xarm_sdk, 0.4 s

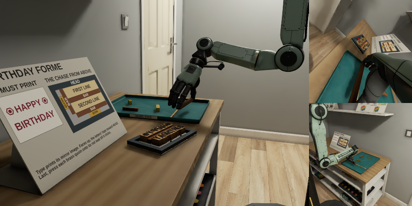R 437 133 56, 24 0 -97, -1 100 0, 115, tips 20 -29 139, 28 140 141, 5 134 144, -16 131 143. Base. Camera -53 1205 349, 50 -83 -24, -86 -51 0
arm.set_servo_cartesian([437.0, 133.1, 55.6, 179.9, 13.8, -179.3])
arm.set_gripper_position(850)
arm.move_thumb(19.5, -29.1, 138.8)
arm.move_index(27.6, 139.8, 141.3)
arm.move_middle(5.2, 134.0, 144.2)
arm.move_ring(-15.7, 130.6, 143.3)
base.move(0.0, 0.0, 0.0)

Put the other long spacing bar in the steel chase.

arm.set_servo_cartesian([432.6, 229.2, 57.8, 179.7, 14.2, -181.7])
arm.move_thumb(18.7, -25.7, 139.7)
arm.move_index(26.9, 131.8, 145.0)
arm.move_middle(5.2, 134.0, 144.0)
base.move(0.0, -0.1, 0.0)
